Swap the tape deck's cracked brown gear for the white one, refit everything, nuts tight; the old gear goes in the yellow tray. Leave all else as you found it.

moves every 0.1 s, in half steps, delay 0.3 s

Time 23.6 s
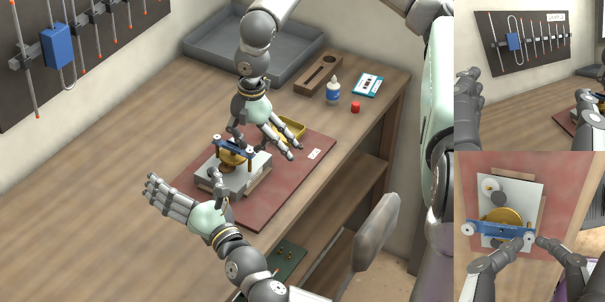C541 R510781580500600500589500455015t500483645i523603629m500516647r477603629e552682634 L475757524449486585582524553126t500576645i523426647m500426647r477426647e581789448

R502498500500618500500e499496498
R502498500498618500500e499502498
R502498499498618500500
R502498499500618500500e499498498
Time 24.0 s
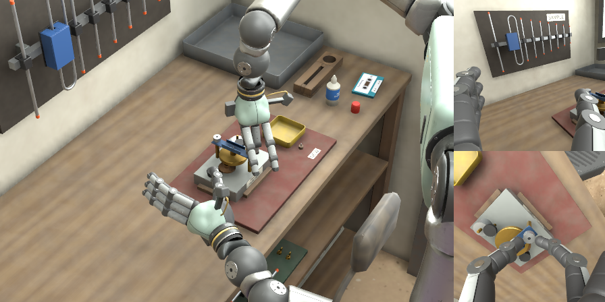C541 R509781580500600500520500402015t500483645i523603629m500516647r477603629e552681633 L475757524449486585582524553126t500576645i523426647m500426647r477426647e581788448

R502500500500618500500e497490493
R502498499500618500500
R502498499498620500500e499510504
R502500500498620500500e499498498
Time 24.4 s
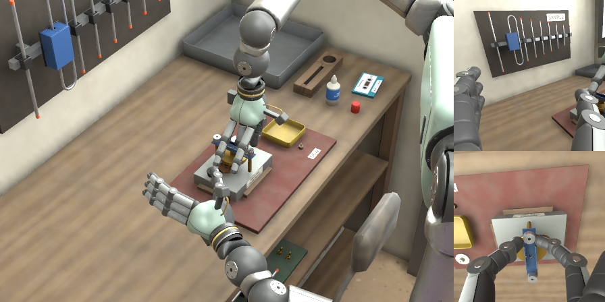C541 R509781580500600500436500423015t500483645i523603629m500516647r477603629e552681633 L475757525449487585582524553126t500576645i523426647m500426647r477426647e581789448

R502498500500610500500
R502498499500568500500
hold
R502498500500504500500
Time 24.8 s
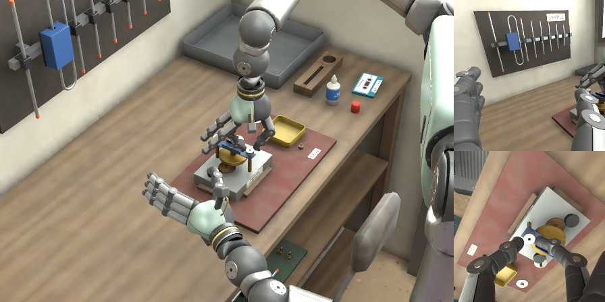C541 R510781580500600500400500501015t500483645i523603629m500516647r477603629e552681634 L475757524449487585582524553126t500576645i523426647m500426647r477426647e581788448

R502498500
hold
R502500499t500502500m500498500
R502506499t500506500m500495500
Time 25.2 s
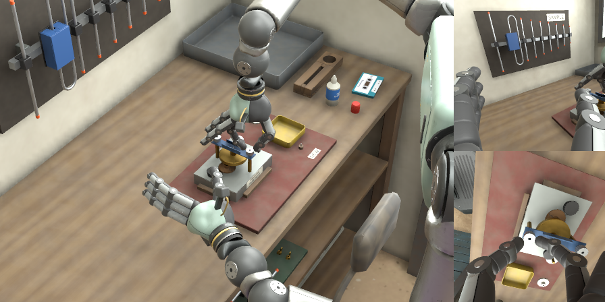C541 R510781580500600500402500522015t500483645i523603629m500516647r477603629e552682634 L475757524449486585582524553126t500576645i523426647m500426647r477426647e581788448

R502510499500492500500m500495500e497496495
R502506500500450502500t500506500m500495500
R502502500501404502500t500503498m500496498
R502502500502386500500t500506497i500496503m500491496r500496503e496486491
R500504500502380499500i500494505r500494505
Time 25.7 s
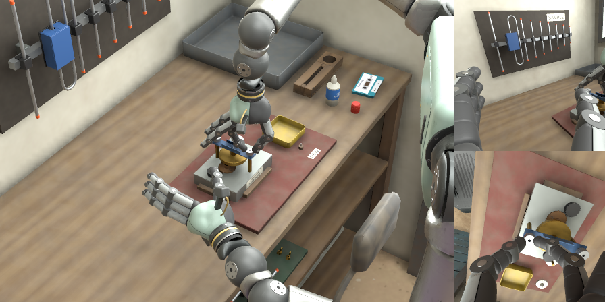C541 R510782580500600500400500506009t500486646i523603629m500513647r477603629e552681633 L475757524449486585582524553126t500576645i523426647m500426647r477426647e581789448

R502504500500378500500r500494505e497482487
R502502499500378500500i500496503m500493498r500495504
R502502499500378500500i500495504r500495504
R502504500500380500500e497482487
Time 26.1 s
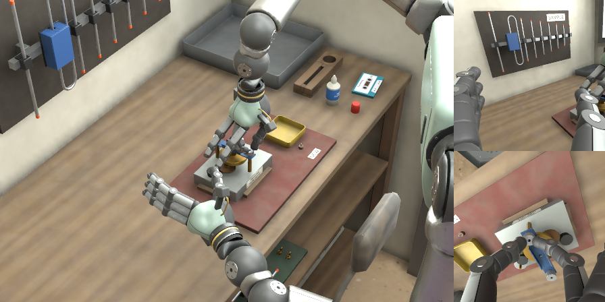C541 R509782580500600500431500428006t500487645i523598633m500511646r477598633e552678632 L475757524449486585582524553126t500576645i523426647m500426647r477426647e581788448

R502504500500380500500t500505498i500496503m500493497r500496503
R502504500502380500500t500505498i500495503m500492497r500496503
R502506500502378500500t500505498i500495503m500490496r500496503e497502497
R502504500500380500500i500495503m500489496r500496502
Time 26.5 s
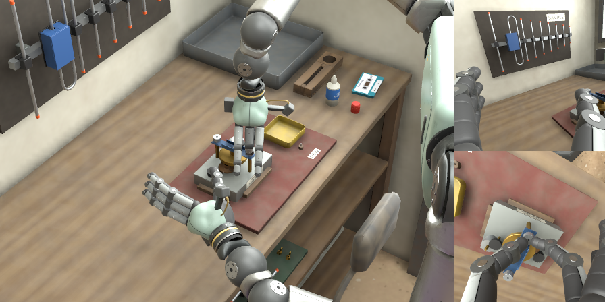C541 R509782580500600500503500400003t500489644i523594636m500510645r477594636e552674630 L475757524449486585582524553126t500576645i523426647m500426647r477426647e581788448

R501504502500378500500t500506498i500495503m500488495r500497502e498504500
R502506500500380500500i500495503m500487494r500497502e497510503
R502506500502378500500t500507497i500495503m500486493r500495503
R500506500502382500500t500508497i500495503m500484493r500496502e496504499
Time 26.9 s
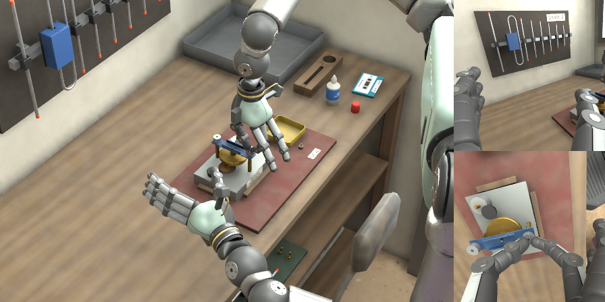C541 R510782580500600500580500439001t500491643i523588639m500510645r477589640e552672629 L475757524449486585582524553126t500576645i523426647m500426647r477426647e581789448

R500506500500380500500i500495503r500496502
R500506500500380500500i500495502r500496502
R500506500500380502500r500496502e498504500
R500506500500380502500e498510501
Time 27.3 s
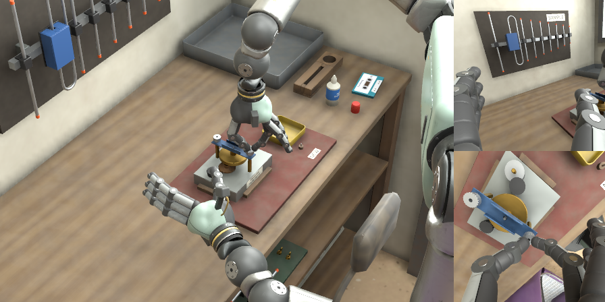C541 R510782580500600500597500525001t500491643i523583643m500510645r477584642e552673629 L475757524449486585582524553126t500576645i523426647m500426647r477426647e581788448

R500506498500378500500i500499501m500483492r500497501
R500506498502378500500e494510499
R500506498500380500500r500497501
R500506498500378500500
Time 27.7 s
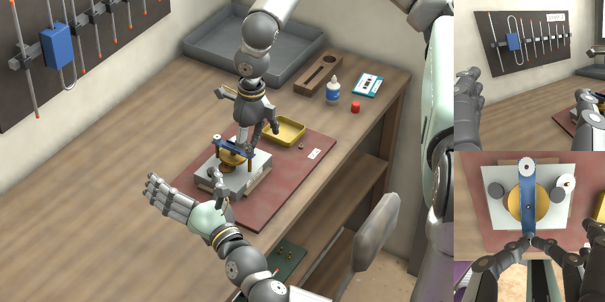C541 R510781581500600500530500595001t500491643i523579644m500510645r477580644e552672629 L475757524449486585582524553126t500576645i523426647m500426647r477426647e581789448

R500506498500380502500
R503506497500388500500r500500501
R503500497500430500500t500504498i500506497m500488495r500507497
R503496497500480500500t500497500i500517490m500498499r500514492
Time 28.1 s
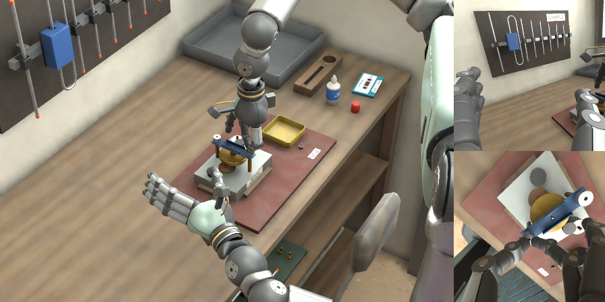C541 R510781581500600500454500589001t500491643i523578645m500510645r477578645e552671628 L475757524449486585582524553126t500576645i523426647m500426647r477426647e581789448

R503494497500544500500t500492502i500517490m500505501r500519488e500502502
R503494497500594500500t500491502i500513491m500506501
R502498499500614502500i500511491m500506501r500512491
R502500500500620502500t500496501i500508493m500503501r500507494e499520512
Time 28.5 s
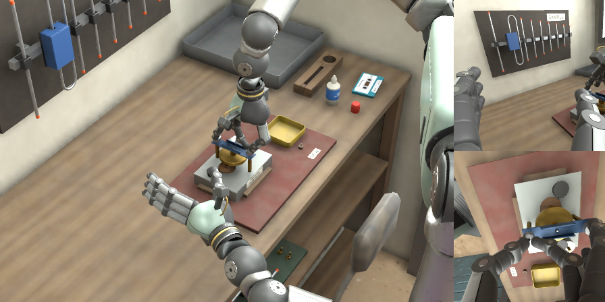C541 R509781581500600500426500567002t500491643i523588640m500510645r477586641e552669627 L475757525449487585582524553126t500576645i523426647m500426647r477426647e581789448

R502498500498620500500
R500498500498618500500
R502500500500618500500
R502498499500620500500e497516503
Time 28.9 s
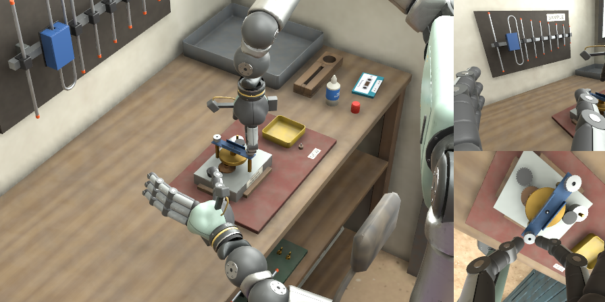C541 R510781580500600500502500600015t500483645i523600631m500516647r477601631e552673630 L475757524449487585582524553126t500576645i523426647m500426647r477426647e581788448

R502498499500620500500
R502498499500620500500
R502500500500620500500
R500500500500618500500e497514503
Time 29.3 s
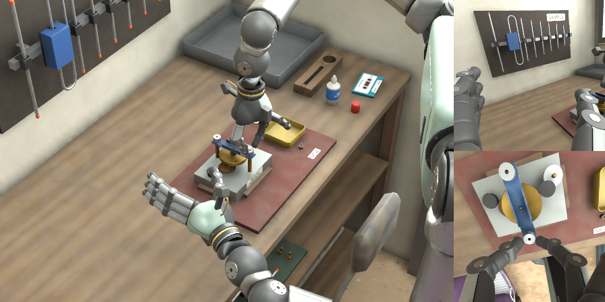C541 R510781580500600500579500561015t500483645i523602629m500516647r477602629e552677632 L475757524449487585582524553126t500576645i523426647m500426647r477426647e581788448

R500498498498620500500
R502498499498620500500e499498498
R504498501500620500500e499494496
R502498500500618500500
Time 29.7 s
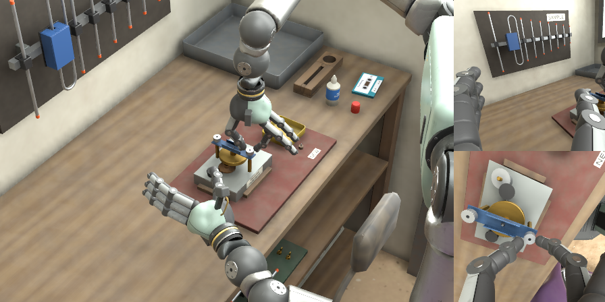C541 R509781580500600500594500465015t500483645i523602629m500516647r477602629e552682634 L475757524449486585582524553126t500576645i523426647m500426647r477426647e581789448

R502500499500618500500e498508501
R502498500500620500500e497492495
R500498498498620500500
R502498499498620500500e499502498
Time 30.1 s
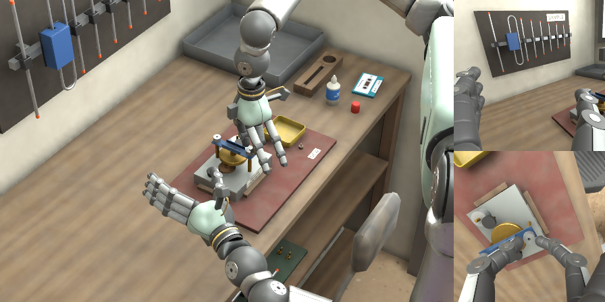C541 R510781580500600500531500405015t500483645i523602629m500516647r477602629e552682634 L475757524449486585582524553126t500576645i523426647m500426647r477426647e581789448

R502500500500618500500e499490496
R502498500500618500500
R502498499498618500500e499512504
R502500499498620500500e499500498
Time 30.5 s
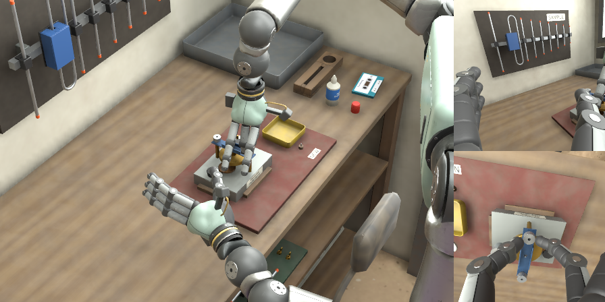C541 R509781580500600500454500411015t500483645i523602629m500516647r477602629e552681634 L475757524449487585582524553126t500576645i523426647m500426647r477426647e581788448

R502498500500618500500e497492493
R502498500500610500500
R502498499500568500500
R502500499500526500500
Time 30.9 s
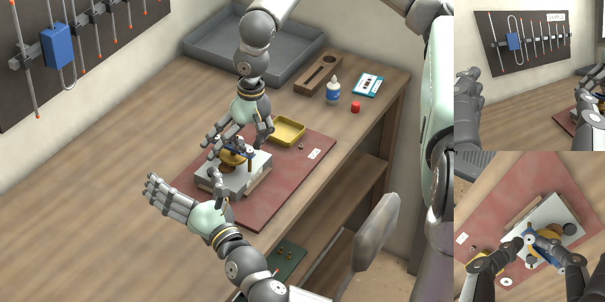C541 R509781580500600500400500491015t500483645i523602629m500516647r477602629e552681633 L475757524449487585582524553126t500576645i523426647m500426647r477426647e581788448

hold
hold
R502502499t500502500m500498500
R502508499500490500500t500505500m500494500
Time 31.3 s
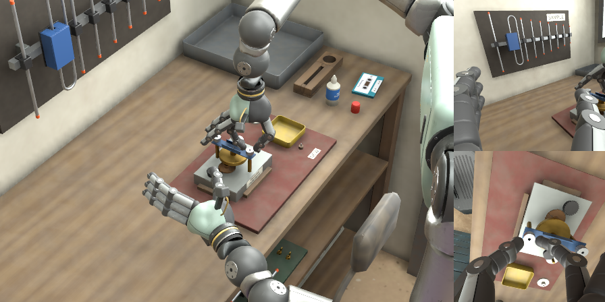C541 R509781580500600500403500522015t500483645i523602629m500516647r477602629e552682634 L475757524449487585582524553126t500576645i523426647m500426647r477426647e581788448

R500506498500450500500e496494493
R500502500500406500500t500505500m500499500
R502500500502384500500t500504498i500499501m500492497r500499501e498482491
R502500500502380500500t500506497i500497503m500490495r500496504
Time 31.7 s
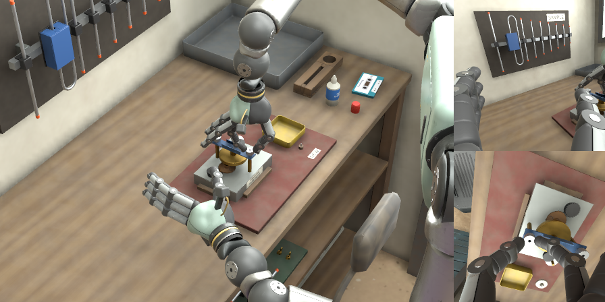C541 R509782580500600500400500507012t500485645i523602629m500514648r477602629e552682633 L475757524449487585582524553126t500576645i523426647m500426647r477426647e581788448

R502500500500380500500i500496503m500490496r500495504e500480492
R500500500500380500500i500495504r500494505
R500500500500382500500i500494504m500492497r500496503
R502500500500382500500r500495503e498480489
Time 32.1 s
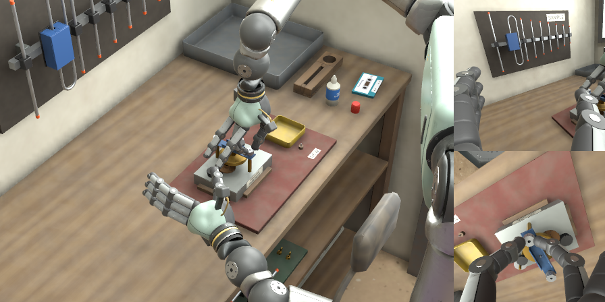C541 R510782580500600500424500435010t500485645i523601631m500513647r477601631e551679632 L475757524449486585582524553126t500576645i523426647m500426647r477426647e581788448

R500500500500380502500
R500500498500380502500
R500502498500380500500e497498495
R500502498502380500500
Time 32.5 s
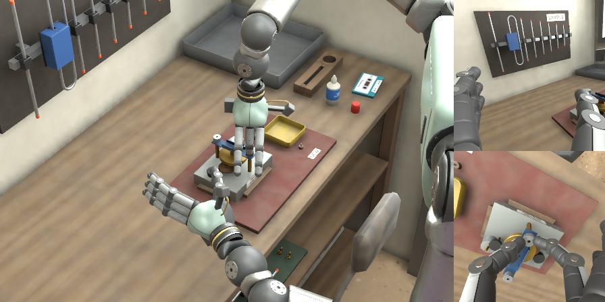C541 R510782580500600500503500400010t500485645i523595635m500513646r477594636e552675630 L475757524449486585582524553126t500576645i523426647m500426647r477426647e581788448

R500502498502380500500
R500500498500380500500e499508504
R500500498500380500500
R502502500500382500500
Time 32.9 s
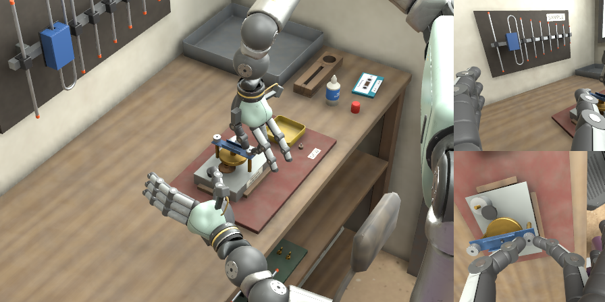C541 R510782580500600500580500440009t500486644i523594635m500512646r477592637e552672629 L475757525449487585582524553126t500576645i523426647m500426647r477426647e581788448

R502502500500382500500e498502500
R502502499500380500500
R500504498500382502500e498508501
R500504498500382502500
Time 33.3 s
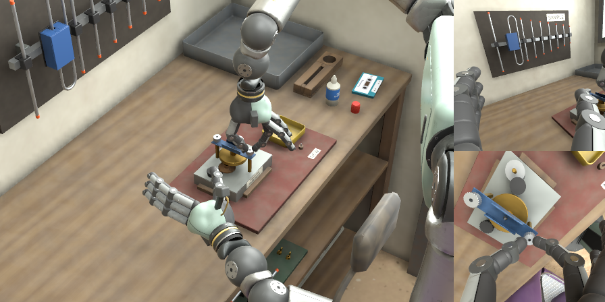C541 R510782580500600500593500536007t500488644i523594635m500512646r477592637e552672629 L475757524449486585582524553126t500576645i523426647m500426647r477426647e581788448

R502502499500382500500
R500502498500380500500e498508501
R500504498500380500500
R500504498500380500500i500499501r500500501
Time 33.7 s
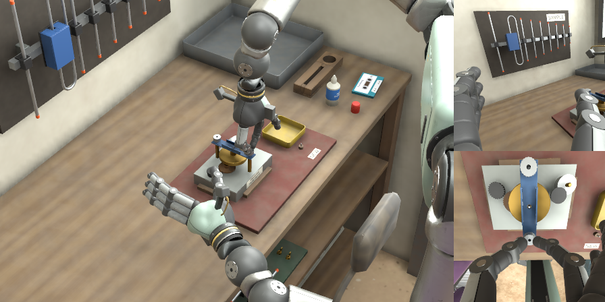C541 R510782580500600500541500591006t500488644i523594635m500512646r477592637e552672629 L475757525449486585582524553126t500576645i523426647m500426647r477426647e581788448

R502504499500380500500
R503502497500390500500
R503498497500430500500t500501500i500502499m500495499r500502499
R502494499500484500500t500497501i500505496m500501500r500506495
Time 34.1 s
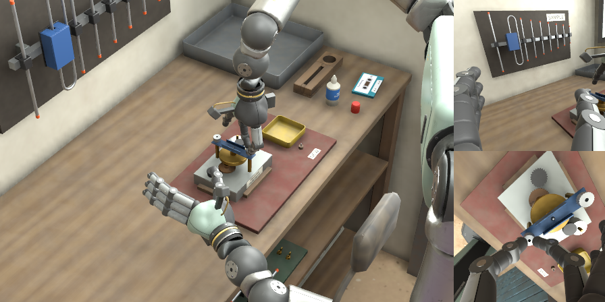C541 R509782580500600500454500589006t500488644i523594635m500512646r477593636e552671628 L475757525449486585582524553126t500576645i523426647m500426647r477426647e581788448

R502494499500544500500t500494501i500507495m500504501r500508493
R502496499500592500500i500507495m500505501r500507494
R502498499500612502500t500496501e500518510
R502498500500616502500i500502498
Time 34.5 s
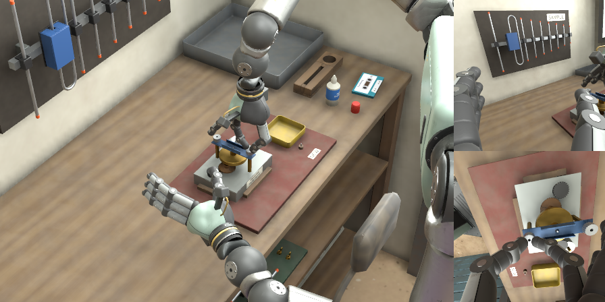C541 R509781580500600500426500567005t500488644i523596634m500511646r477596635e552669627 L475757524449486585582524553126t500576645i523426647m500426647r477426647e581788448

R502498500498618500500
R502498500498616500500
R502498500500614500500i500503497e497516505
R502500499500616500500
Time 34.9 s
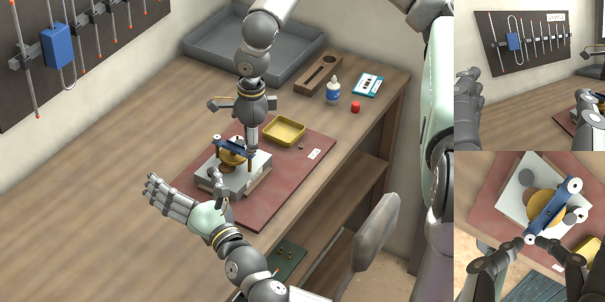C541 R509781580500600500501500600014t500483645i523602630m500515646r477602630e552672629 L475757524449486585582524553126t500576645i523426647m500426647r477426647e581789448

R502498499500618500500i500504496
R502500499500616500500i500504496e497520505
R500498500500614500500
R502498500498616500500e499514504
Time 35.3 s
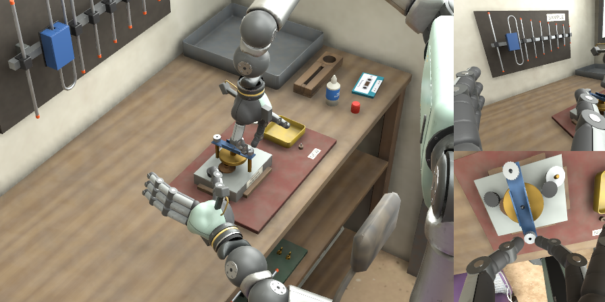C541 R510781580500600500584500555014t500483645i523600632m500515647r477603629e552678632 L475757524449486585582524553126t500576645i523426647m500426647r477426647e581788448

R502498500498616500500
R502500499500616500500e497502497
R502500499500616500500e496496493
R500498498500616500500
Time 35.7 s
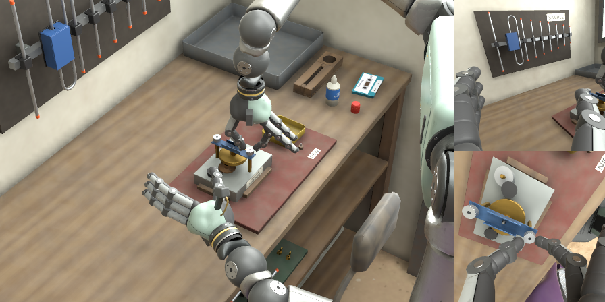C541 R509781580500600500596500471014t500483645i523600632m500515647r477603629e552681634 L475757524449487585582524553126t500576645i523426647m500426647r477426647e581788448

R502498499498616500500e498508500
R502498500498616500500e499492496
R502498500500616500500
R502498500500618500500e498506500
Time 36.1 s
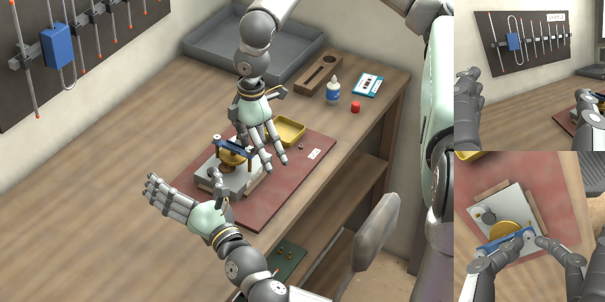C541 R509781580500600500549500413014t500483645i523600632m500515647r477603629e552681633 L475757524449486585582524553126t500576645i523426647m500426647r477426647e581788448

R502500500498616500500e500496498
R502498499498616500500e499494496
R502498499500614500500
R502498499500608500500
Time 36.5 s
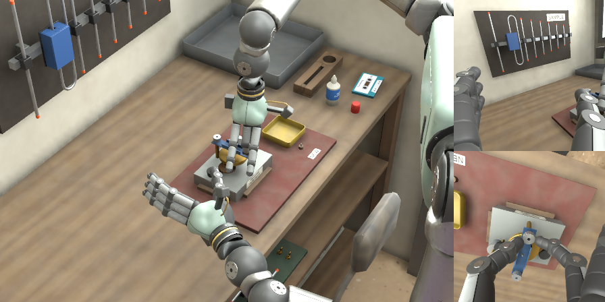C541 R509781580500600500463500407014t500483645i523600632m500515647r477603629e552681633 L475757524449486585582524553126t500576645i523426647m500426647r477426647e582788448

R502498500500568500500
R502498500500524500500
R502498500500504500500
hold
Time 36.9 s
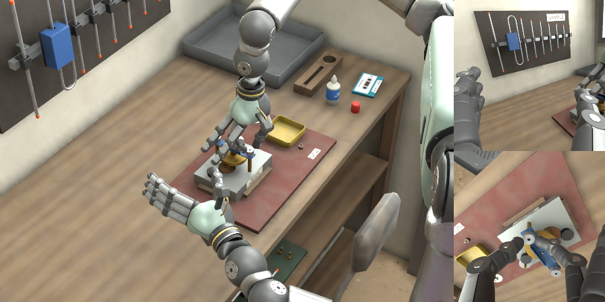C541 R509781580500600500408500461014t500483645i523600632m500515647r477603629e552682634 L475757524449486585582524553126t500576645i523426647m500426647r477426647e581789448

R502500499t500502500i500503497m500498500
R502506499t500505500m500495500e497500497
R502510499500492500500e497500497
R502506500500452500500t500505500m500498500e497496495
R502504500500410500500t500504498i500503497m500494497r500499501
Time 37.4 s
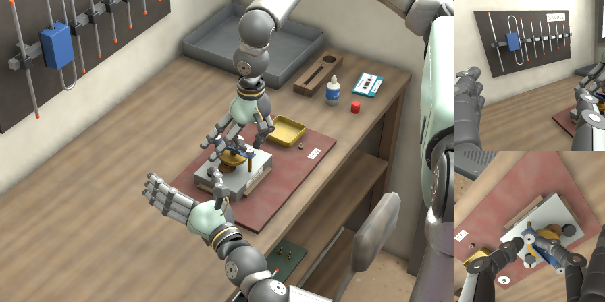C541 R509781580500600500406500466014t500483645i523600632m500515647r477603629e552683634 L475757524449486585582524553126t500576645i523426647m500426647r477426647e581789448

R502504500500390500500t500504498i500501499m500491497r500497502e498486491
R502504500500384500500i500499500m500492497r500496503
R502504499502384500500r500496503
R502504500502382500500i500500499r500494505e498480491
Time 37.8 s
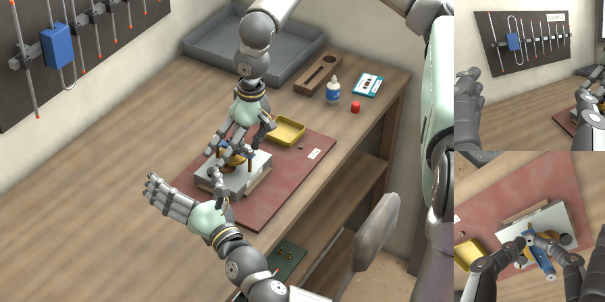C541 R510782580500600500423500436009t500486645i523599632m500513647r477603629e552682633 L475757524449486585582524553126t500576645i523426647m500426647r477426647e581788448

R502504500500382500500
R502504499500384500500
R502504500500384500500e498484489
R502504500500384500500
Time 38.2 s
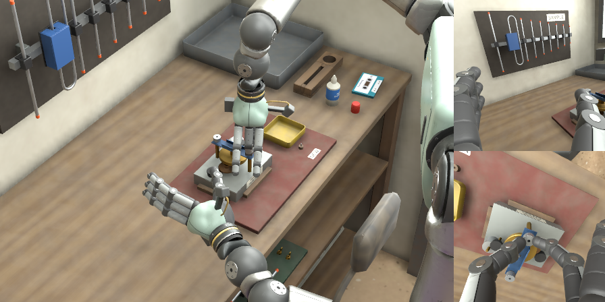C541 R510782580500600500499500400008t500486644i523594636m500512646r477598633e552678632 L475757524449486585582524553126t500576645i523426647m500426647r477426647e581789448

R502504499500384500500
R502504499500382500500i500504497e497500497
R502504499500382500500
R502504500500394500500t500503499i500503498m500495498
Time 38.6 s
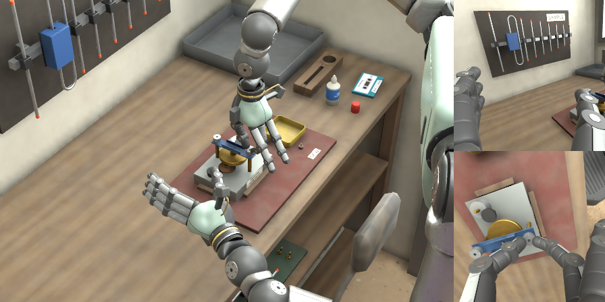C541 R510782580500600500581500442007t500486644i523593637m500512646r477594637e552673629 L475757524449486585582524553126t500576645i523426647m500426647r477426647e581789448

R502504499502432500500t500501500i500499500m500498500
R502504499500474500500t500499500i500498501m500501500
Ri500498501
Rt500498500i500497502
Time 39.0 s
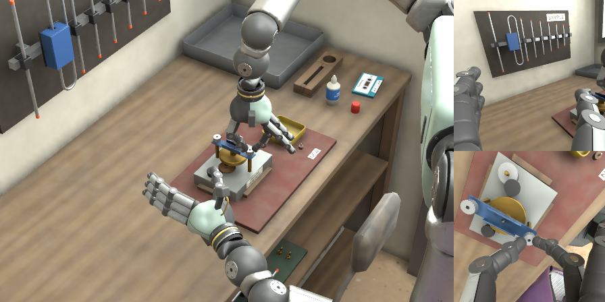C541 R510782580500600500599500512007t500487644i523595636m500512646r477594637e552672629 L475757524449486585582524553126t500576645i523426647m500426647r477426647e581788448

Rt500498500i500498502m500501500
Rt500496500m500502500
Rt500495500m500503500
Rt500495500i500501499m500503500
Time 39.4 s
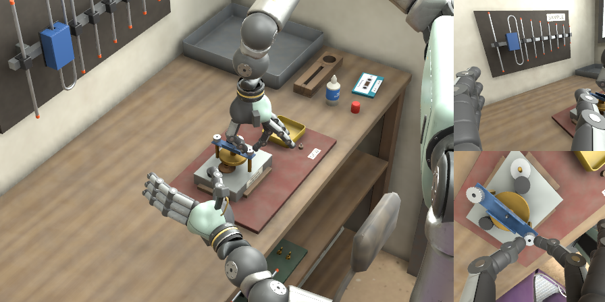C541 R509782580500600500597500523010t500486644i523593637m500514646r477594637e552672629 L475757524449486585582524553126t500576645i523426647m500426647r477426647e581788448

Rt500497500
Ri500505496r500503497
R502502499i500509493m500501500r500506495
R502504499t500500501i500512490m500499501r500509493
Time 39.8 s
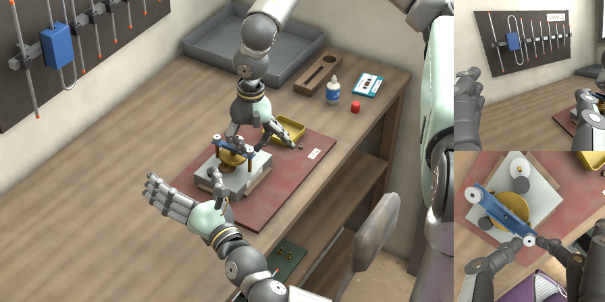C541 R510782580500600500597500523018t500481644i523591638m500516646r477594637e552672629 L475757524449487585582524553126t500576645i523426647m500426647r477426647e581788448

Rt500503501m500496501
Ri500507494
Rt500505500m500494500
Rt500505500m500493499
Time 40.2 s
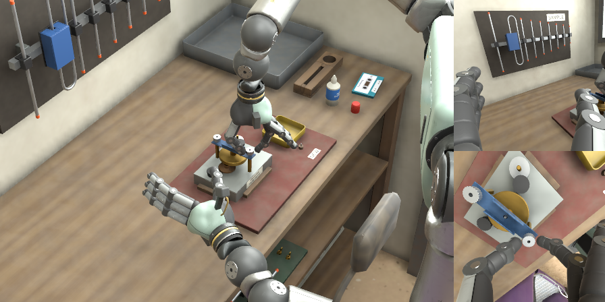C541 R510783580501600500597500523020t500480644i523596635m500518646r477599632e551673629 L475757524449486585582524553126t500576645i523426647m500426647r477426647e581788448

Rt500501500m500497499
Rt500506498i500500499m500490496r500499501
Rt500510495i500497503m500483492r500496504
R502500500500494502500t500513494i500494505m500479490r500494505
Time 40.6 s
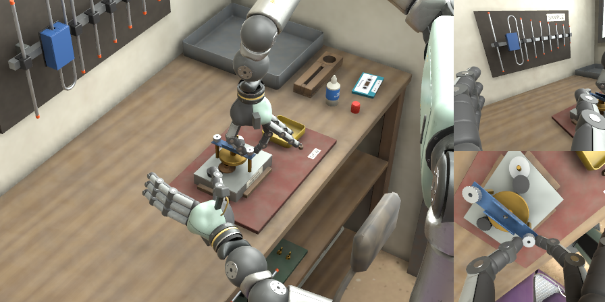C541 R510783580500600500597500523013t500483646i523601631m500514648r477603629e551673629 L475757524449486585582524553126t500576645i523426647m500426647r477426647e581788448

R500498500500460502500i500493505r500493506e501510506
R500498500502424500500t500513495i500493505r500494505
R500498500502408500500i500493505r500494505
R500496498500406500500i500493504r500493505e498504500
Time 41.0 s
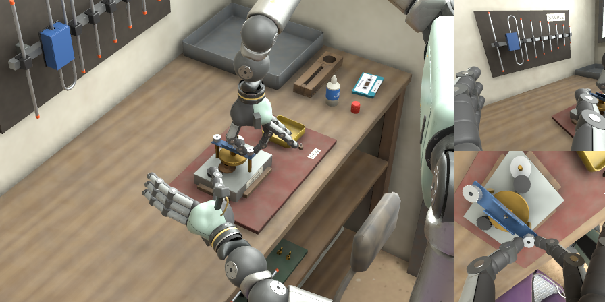C541 R510783580500600500596500528011t500484645i523597634m500513647r477598633e552673629 L475757524449486585582524553126t500576645i523426647m500426647r477426647e581788448

R500496498500404500500i500493504e500512508
R502498500500406502500
R502498499500406502500i500494503r500497502
R502498499500404500500e499500498
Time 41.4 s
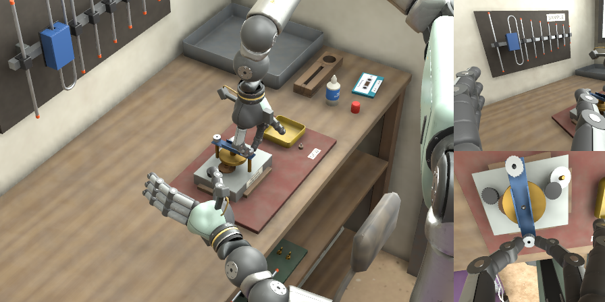C541 R510783580501600500556500583011t500484645i523588640m500513647r477591639e551673629 L475757524449486585582524553126t500576645i523426647m500426647r477426647e581789448

R502498499502404500500i500495503
R502498499500410500500i500496502
R502494499500444500500
R502492499
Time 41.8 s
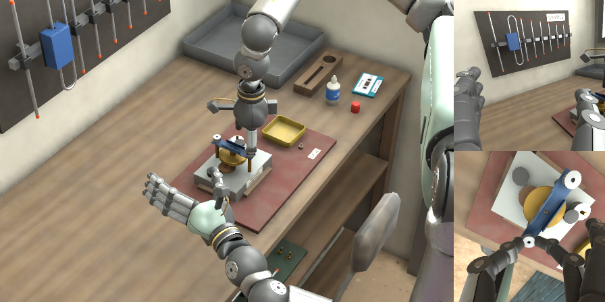C541 R510783580500600500488500599011t500484645i523582643m500513647r477588641e552673629 L475757524449486585582524553126t500576645i523426647m500426647r477426647e581788448

R502490499
R502490499
hold
hold
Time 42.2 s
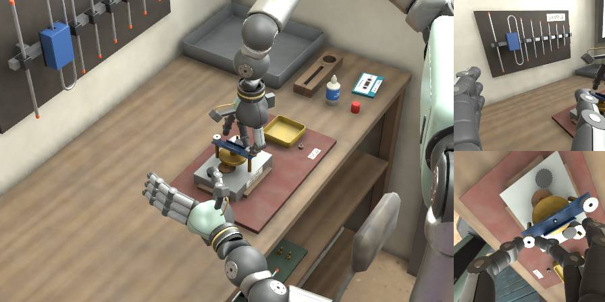C541 R510782580500600500456500590011t500484645i523578645m500513647r477587641e552671629 L475757524449486585582524553126t500576645i523426647m500426647r477426647e581789448

hold
R502496500
R502490499500504500500
R502480499500524500500
R502472499500548500500
R507468497500574500500
